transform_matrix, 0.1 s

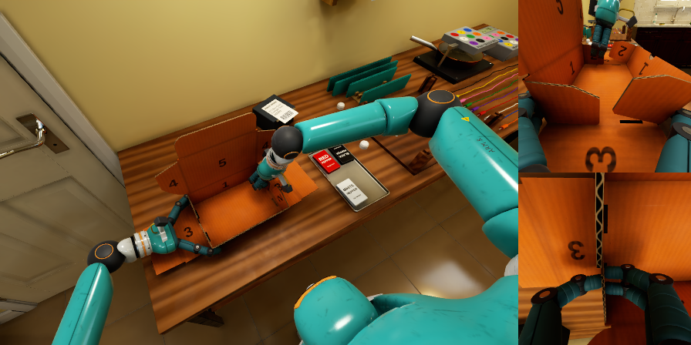R 514 -117 29, 27 7 -96, -1 100 7, 0, tips 0 -9 128, 12 6 130, -12 5 130. L 491 93 35, -1 -95 -31, -100 3 -5, 126, tips 0 91 134, 12 -89 137, -12 -86 138. Base. Camera 188 101 631, 49 -30 -82, -54 -84 -1
right matrix: -0.963 -0.011 0.271 0.514 0.009 0.997 0.074 -0.117 -0.271 0.074 -0.960 0.029; gripper: 0.000; thumb: 0.000 -0.009 0.128; index: 0.012 0.006 0.130; middle: -0.012 0.005 0.130
left matrix: -0.055 -0.998 -0.011 0.491 -0.307 0.028 -0.951 0.093 0.950 -0.049 -0.308 0.035; gripper: 0.126; thumb: 0.000 0.091 0.134; index: 0.012 -0.089 0.137; middle: -0.012 -0.086 0.138
base: 0.000 0.000 0.000

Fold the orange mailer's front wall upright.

right matrix: -0.966 -0.014 0.259 0.513 0.005 0.997 0.071 -0.117 -0.259 0.070 -0.963 0.022; thumb: 0.000 0.003 0.122; index: 0.012 -0.009 0.118; middle: -0.012 -0.005 0.125
left matrix: -0.051 -0.999 -0.002 0.492 -0.309 0.018 -0.951 0.091 0.950 -0.047 -0.310 0.032; thumb: 0.000 0.078 0.141; index: 0.012 -0.084 0.140; middle: -0.012 -0.078 0.142
base: 0.000 0.000 -0.001
